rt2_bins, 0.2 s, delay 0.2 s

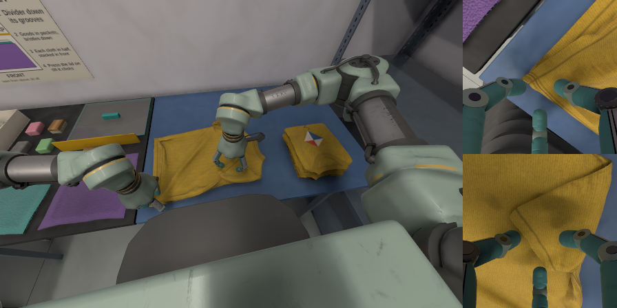R 413 -80 44, 3 2 -100, -89 45 -2, 50, tips 0 -33 147, 28 17 147, -29 17 147. L 326 184 36, 7 -2 -100, 95 -29 7, 37, tips 0 26 147, 23 -13 147, -23 -13 146. Base. Head -12 54. Camera 97 -14 551, 57 -12 -82, -20 -98 0

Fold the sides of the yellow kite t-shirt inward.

0 128 128 125 128 128 128 166 128 128 128 128 128 128 128 128 128 127 128 125 128 128 128 189 128 128 128 128 128 128 128 128 128 128 128 128 128 128
